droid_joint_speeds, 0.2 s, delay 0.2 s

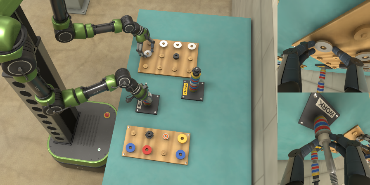R joints -27 -3 103 -26 -69 -93, 500 -16 106, 23 40 -89, -69 71 14, 23, tips 0 -19 144, 12 21 146, -12 20 146. L joints 25 -13 97 7 -42 -146, 452 308 21, 29 -38 -88, 64 76 -12, 44, tips 0 31 145, 12 -30 147, -12 -30 146. Torso joints 764. Base. Camera 672 -815 1604, -13 47 -87, 99 16 -6

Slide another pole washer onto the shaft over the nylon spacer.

[0.11, -0.23, 0.24, 0.05, 0.05, -0.10, 0.71, 0.000, -0.039, 0.003, 0.000, 0.034, 0.001, 0.000, 0.039, 0.001, 0.00, -0.01, 0.01, 0.00, 0.00, 0.00, 0.83, 0.000, -0.080, -0.027, 0.000, 0.066, -0.023, 0.000, 0.062, -0.020, 0.000, 0.000, 0.000, 0.00]
